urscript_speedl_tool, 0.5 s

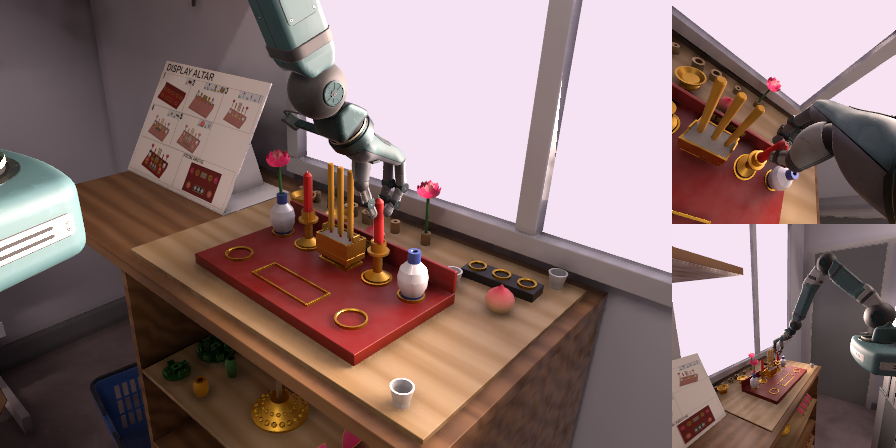R 68 351 822, 3 100 4, 82 -5 57, 8, tips 15 35 124, 24 59 126, 7 58 125. Base. Camera 509, 0 42 91, 100 -1 0

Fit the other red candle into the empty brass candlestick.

speedl(in_tool([0.000, -0.001, 0.005, 0.00, 0.00, 0.00]), a=5)
rq_move(255)
set_thumb([-0.001, -0.003, 0.001])
set_index([0.000, 0.000, 0.000])
set_middle([0.000, 0.002, 0.000])
set_base([0.000, 0.000, 0.000])
